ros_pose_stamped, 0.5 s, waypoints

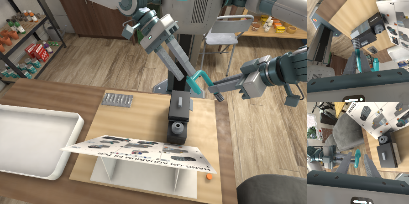R 603 -10 332, 39 66 -64, -32 -55 -77, 46. L 591 98 267, -32 -56 -77, 86 -51 1, 16. Base. Camera 968 -35 696, -55 -13 -82, -16 99 -5
right_pose: {position: {x: 0.6029, y: -0.0095, z: 0.3320}, orientation: {x: -0.874, y: 0.237, z: -0.112, w: 0.409}}
right_gripper: {position: 0.0456}
left_pose: {position: {x: 0.5911, y: 0.0981, z: 0.2666}, orientation: {x: 0.817, y: 0.466, z: -0.294, w: 0.172}}
left_gripper: {position: 0.0156}
base: {forward: 0.0000, left: 0.0000, turn_left: 0.000}

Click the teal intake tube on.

right_pose: {position: {x: 0.6161, y: 0.0136, z: 0.3097}, orientation: {x: -0.874, y: 0.238, z: -0.112, w: 0.410}}
left_pose: {position: {x: 0.5912, y: 0.0987, z: 0.2666}, orientation: {x: 0.816, y: 0.466, z: -0.295, w: 0.173}}
left_gripper: {position: 0.0000}
base: {forward: -0.0002, left: -0.0002, turn_left: 0.000}
